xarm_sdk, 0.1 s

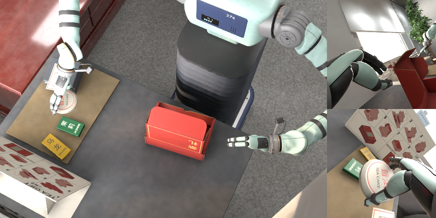R 542 -404 930, -2 -1 -100, 100 -9 -2, 81, tips 14 1 105, 22 118 84, 4 108 100. L 460 216 1021, 19 -79 -58, -55 40 -73, 22, tips 13 -22 105, 18 -56 106, 4 -57 105. Base. Camera 1030 250 2420, -37 -19 -91, -45 89 0
right.set_servo_cartesian([541.8, -404.0, 930.0, -178.8, 0.7, 84.6])
right.set_gripper_position(850)
right.move_thumb(13.8, 1.0, 105.1)
right.move_index(21.7, 118.3, 84.4)
right.move_middle(3.7, 107.8, 100.4)
left.set_servo_cartesian([460.2, 215.7, 1021.2, -128.4, -21.2, -150.6])
left.set_gripper_position(230)
left.move_thumb(12.8, -22.1, 104.7)
left.move_index(17.7, -56.3, 105.5)
left.move_middle(3.6, -56.8, 105.3)
base.move(0.0, 0.0, 0.0)

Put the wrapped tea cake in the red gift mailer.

right.set_servo_cartesian([513.6, -364.3, 934.6, -178.4, 0.2, 94.6])
right.move_thumb(14.0, 12.8, 106.6)
right.move_index(21.6, 118.7, 84.0)
right.move_middle(4.0, 95.9, 105.6)
left.set_servo_cartesian([460.1, 215.7, 1021.3, -128.4, -21.2, -150.5])
left.set_gripper_position(229)
left.move_thumb(12.8, -22.2, 104.7)
left.move_middle(3.7, -57.1, 105.7)
base.move(0.2, 0.0, 0.0)
